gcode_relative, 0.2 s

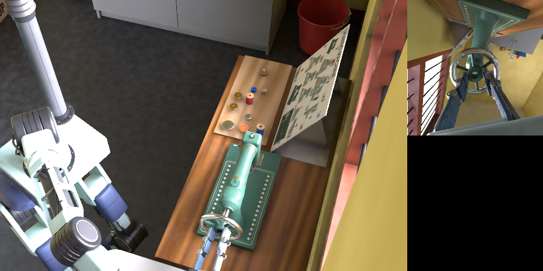R 545 147 175, -37 93 0, -81 -32 -50, 35. Base. Camera 982 -387 1547, -40 45 -80, 76 65 -2

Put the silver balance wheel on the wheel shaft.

G91 G1 X-3.1 Y9.0 Z0.4 A0.0 B0.0 C0.0 S21.8
